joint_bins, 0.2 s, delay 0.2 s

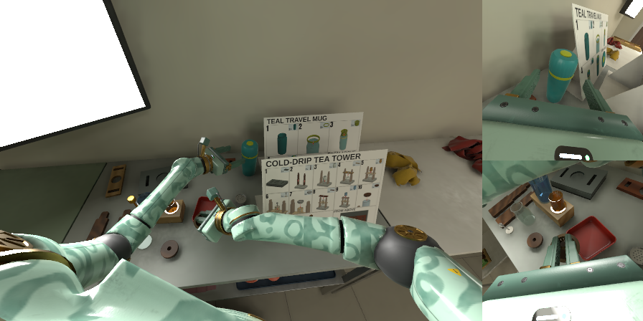R joints 63 -5 -106 83 43 -33 -139, 323 249 126, 12 76 -64, 99 -15 0, 12. L joints 14 22 -7 84 86 -36 132, 589 247 164, 84 -48 -25, -49 -87 1, 84. Torso joints 429. Base. Head 22 46. Camera 113 30 668, 65 26 -72, 37 -93 0

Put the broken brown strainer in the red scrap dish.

124 120 134 106 120 132 133 0 128 128 128 128 128 128 128 195 128 128 128 128 128 128
